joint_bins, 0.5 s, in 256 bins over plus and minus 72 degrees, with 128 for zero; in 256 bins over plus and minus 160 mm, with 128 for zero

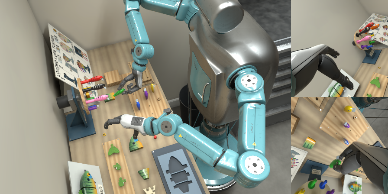R joints 116 34 -123 128 53 -52 -58, 477 -104 150, 91 6 -41, -40 37 -84, 6, tips 15 32 124, 16 60 125, 7 44 63. L joints 83 67 -73 124 47 -39 44, 535 186 264, 45 -25 -86, -74 43 -51, 96, tips 15 12 123, 21 -106 124, 4 -106 125. Torso joints 332. Base. Camera 550 783 1182, -13 -61 -78, -95 29 -8

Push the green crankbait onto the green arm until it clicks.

97 145 137 128 58 128 161 0 128 128 128 128 128 128 128 128 128 128 128 128 128 128 128 128 255 128 128 128 128 128 128 128 128 128 128 128 128 128
